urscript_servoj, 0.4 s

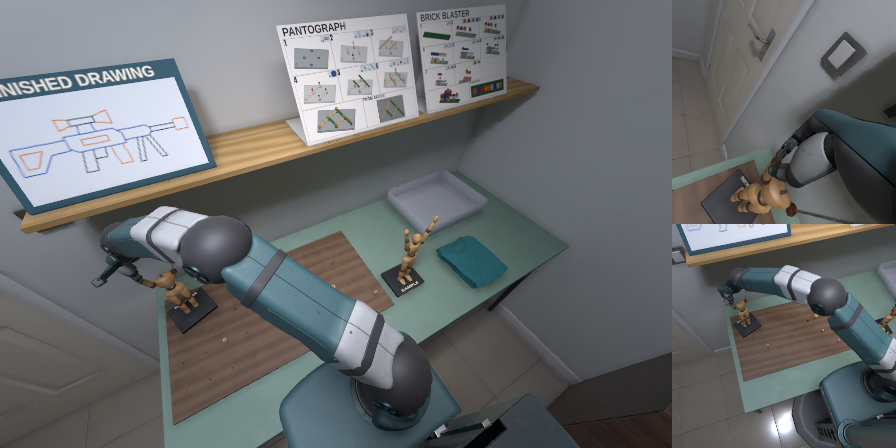R joints -39 53 66 26 5, 620 471 309, -5 2 -100, 82 57 -3, 2, tips 16 35 124, 16 60 126, 7 44 67. Torso joints 755. Base. Head -28 47. Camera 11 136 947, 61 -32 -73, -46 -89 0
servoj([-0.6753, 0.9180, 1.1482, 0.4557, 0.0824])
rq_move(250)
set_thumb([0.016, 0.035, 0.124])
set_index([0.016, 0.060, 0.126])
set_middle([0.007, 0.044, 0.067])
set_torso([0.755])
set_base([0.000, 0.000, 0.0000])
set_head([-0.4808, 0.8176])

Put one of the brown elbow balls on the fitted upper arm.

rq_move(246)
set_thumb([0.016, 0.033, 0.124])
set_index([0.015, 0.062, 0.126])
set_base([0.000, 0.000, -0.0001])
